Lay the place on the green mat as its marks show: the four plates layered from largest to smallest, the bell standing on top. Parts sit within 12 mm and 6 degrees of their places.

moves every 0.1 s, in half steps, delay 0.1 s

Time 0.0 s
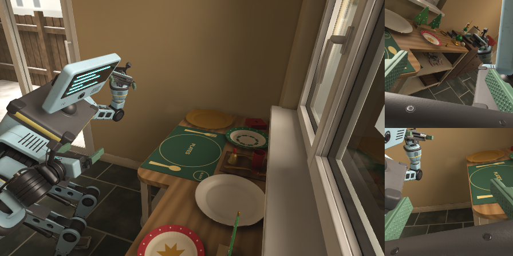C526 R420603415520508598598498480110e349642342 L416588554537506407415462464110e377658620

hold
L519502503500494500500
L546504507500484500500
L570514510500478500500
L585526513500474500500
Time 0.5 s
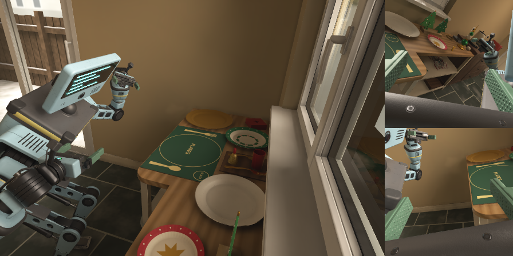C526 R420603415520508598598498480110e349642342 L422589555544506410418462457110e376657621

L587540515500472500500
L581554515500474500500
L574564514500478500500e492544479
L570568513500478500500
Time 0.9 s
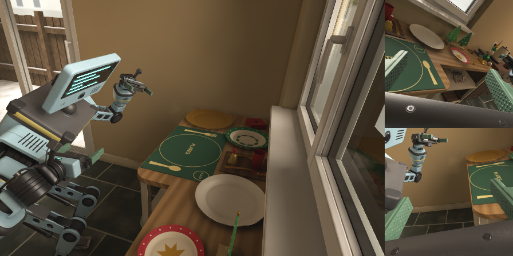C526 R420603415520508598598498480110e349642342 L443601559562507422429462441110e374664618

L564566510500480500500
L557562509500484500500
L547550508500486500500
L534534507500490500500
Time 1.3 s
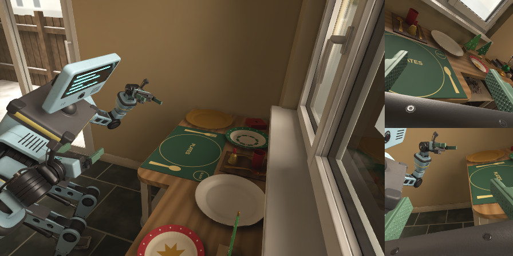C526 R420603415520508598598499480110e349642342 L456614561571507430437462432110e371671614

L517518505500494500500
L506508503
hold
hold
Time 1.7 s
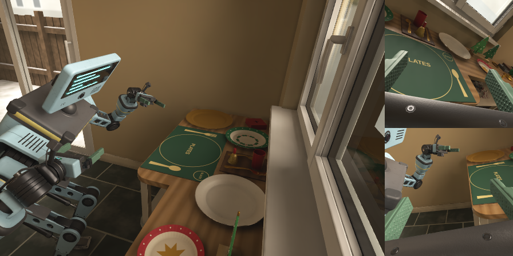C526 R420603415520508598598498480110e349642342 L458617562573507432439462430110e371673614

hold
R500492500e504500501 L499492499e497492503
R497482500e507496501 L499480499e492474506
R497472500e506486503 L499470499499500499500e486460509
R497464500e507474501 L499462501e485452511
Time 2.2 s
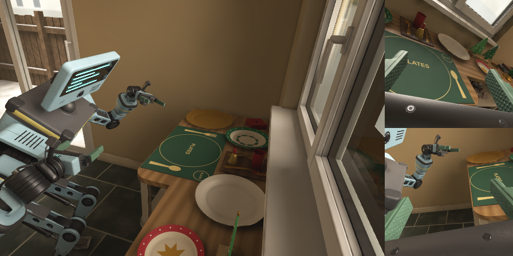C526 R420600415520508598598498480110e350642342 L458614562573507432439462430110e370670614

R499454499e508468500 L499454501e491444510
R500448500e510462501 L500450500e493440510
R500454500e506460500 L500452500e493444507
R500460500e503462500 L500458500e493450505
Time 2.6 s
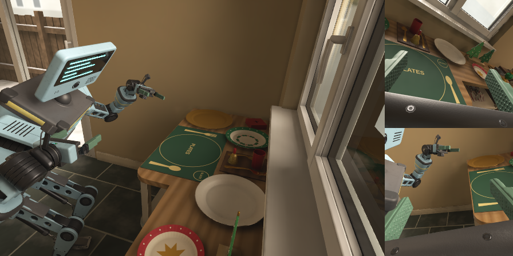C526 R420589415520508598598498480110e352635342 L458603562573506432439462431110e368658617

R500460500e503464500 L500462500e493454505
R500462500500500497500e503466500 L500464500e494458503
R500464500e501468501 L500466500e496460502
R501464499500500500500e503466500 L500464500e494458503
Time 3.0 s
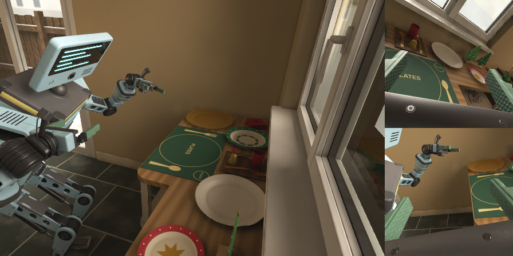C526 R419581415520508598598497480110e352626342 L458594562573506432439462431110e367647618

R501462499e503466500 L500462500e494456503
R501460501e504464501 L500460500e496454504
R501462501e503466500 L500462500e496456502
R500462500e501466501 L500462500e496456502
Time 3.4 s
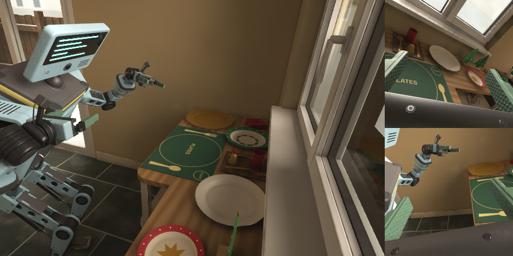C526 R420571415520508598598498480110e353616343 L458585562573506432439462431110e365635618

R500460500e501464501 L500460500e496454502
R500458500e503462500 L500458500e496452504
R500458500e504464501 L500460500e496454504
R500460500e504466501 L500460500e497456503
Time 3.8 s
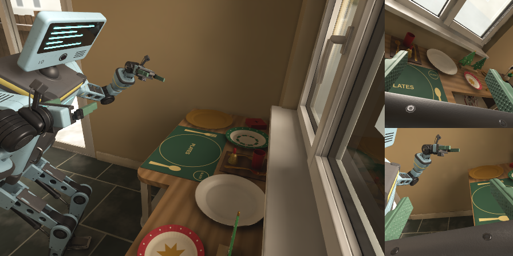C526 R420563415520508598598498480110e354610343 L458577562573506432439462431110e365627619

R500460500e504466501 L501458501e497454503
R500464500e503468503 L500464500e494454503
R500464500e503470503 L500466500e492454503
R501470499e503474506 L500472500e490456502
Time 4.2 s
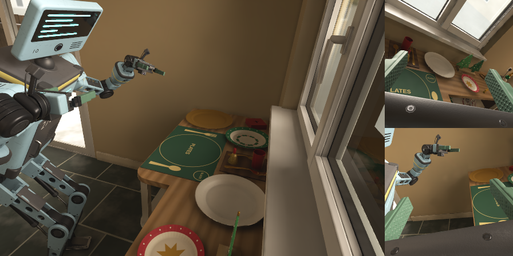C526 R420554415520508598598498480110e355603343 L458568562573506432439462431110e364617620

R503480500e505484507 L503480500e489464500
R503492500500500503500e506496505 L503494500e492478503
hold
R500500500 L500500500501500501500
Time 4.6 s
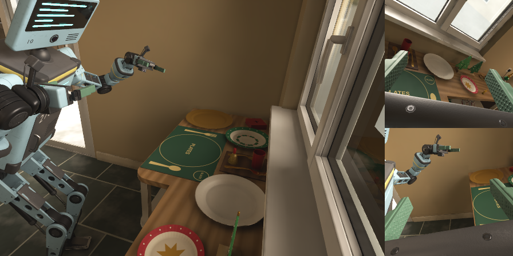C526 R420551415520508598598499480110e356599344 L458565562573506432439462431110e361610620

hold
L500496500500500500500
L500498500499500499497
L502508507496498502500
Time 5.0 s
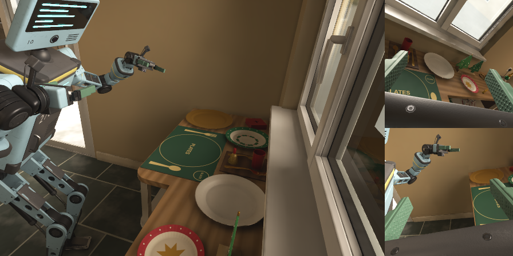C526 R420551415520508598598499480110e356599344 L458565562573507432439462430109e362609621

L509522517490494505494
L517538529483488506500
L521552539478482509494
L525562547474480511500
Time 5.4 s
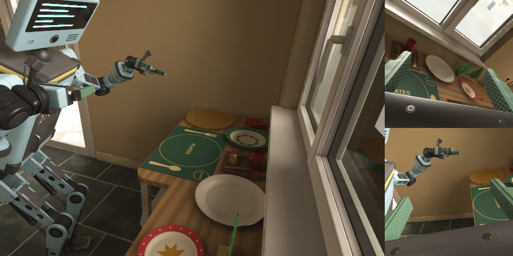C526 R420551415520508598598499480110e356599344 L461572566577504437445453431095e359613619

L528566550474480511495
L529566551474480511500
L528564550472480512495
L526566551472478512500
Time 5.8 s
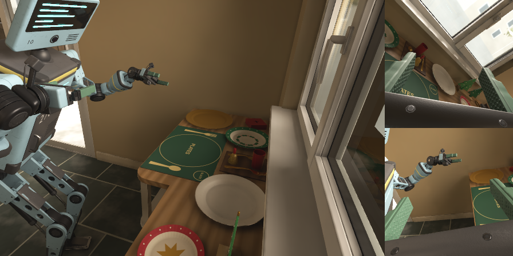C526 R420551415520508598598499480110e356599344 L468588579587499451463433436085e351623614

L526568551472478512497
L526568551472478512500
L526568551474478511497
L526568551474480511500
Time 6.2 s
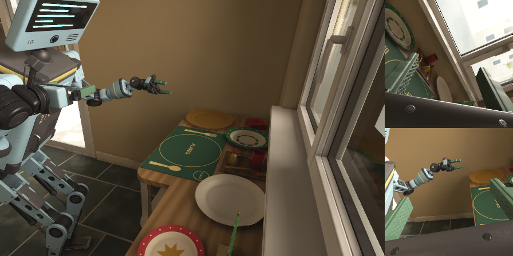C526 R420551415520508598598499480110e356599344 L472602589593498464478419446079e349628610

L526570551472480512500
L526568551472478512500
L525570553472478512500
L525572553474480511500
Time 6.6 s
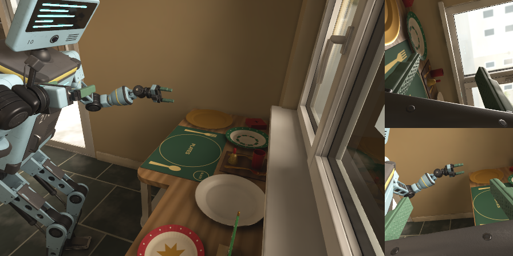C526 R420551415520508598598499480110e356599344 L478617600598501480493408462079e349634604

L525570553474480511500
L526570551474478514500
L525570553474478514500
L523570551474480511500
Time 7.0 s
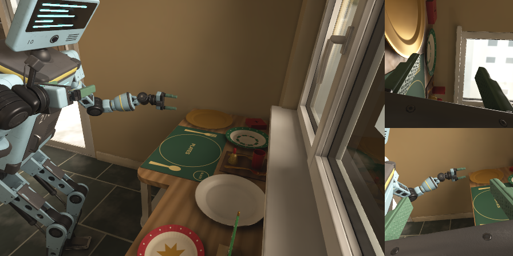C526 R420551415520508598598499480110e356599344 L483633612600507495506402482079e353639598

L522566547476480511500
L519556539479482511500
L512538528486488506500
L506522517492494503500
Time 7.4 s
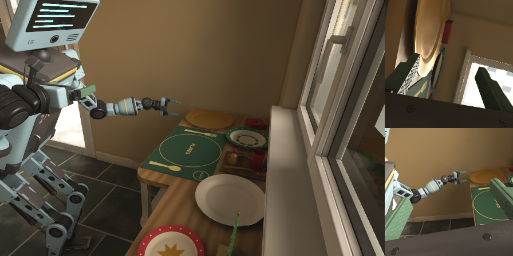C526 R420551415520508598598499480110e356599344 L488646621599515506515401500079e360641592

hold
hold
L501502501
L513512504
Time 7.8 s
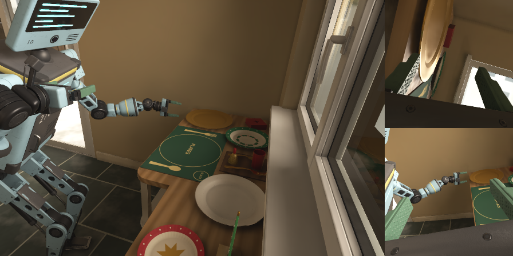C526 R420551415520508598598499480110e356599344 L488648622599516507516401503079e362641591

L524520506501498501500
L530522506
L530518503
L527514503
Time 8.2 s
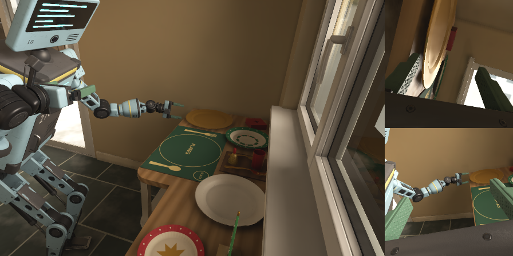C526 R420551415520508598598499480110e356599344 L494653623598516508516401502079e368639591

L524510503
L523508502
L524508503
L526506502500500503500
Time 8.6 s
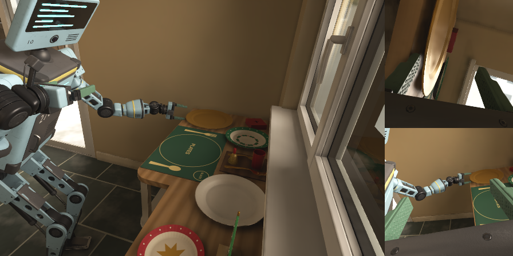C526 R420551415520508598598499480110e356599344 L499654624598516508516401502078e375636590

L528506502
L530506503
L528506502
L520506499
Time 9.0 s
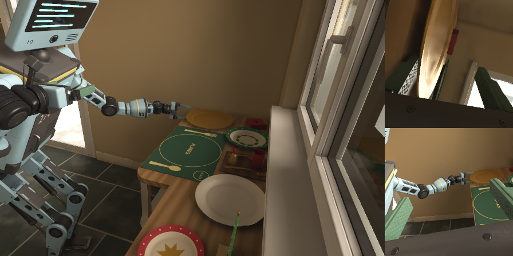C526 R420551415520508598598499480110e356599344 L505654625598517508517401502078e382633588

hold
hold
L504506498499500499460
L506506497499500499460
